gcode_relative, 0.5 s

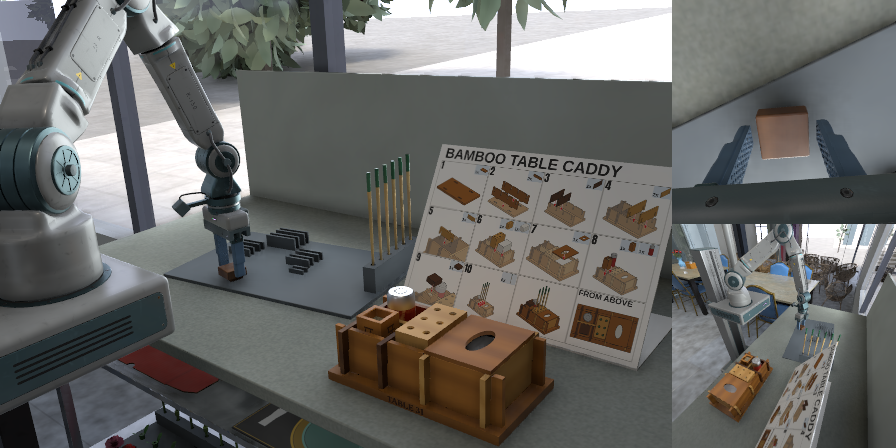R 483 135 836, 1 1 -100, 21 98 1, 57. Base. Camera -325 -913 1345, 69 65 -32, 66 -75 -7

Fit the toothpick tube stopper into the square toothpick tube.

G91 G1 X-0.2 Y0.0 Z-2.6 A0.0 B0.0 C0.0 S17.2
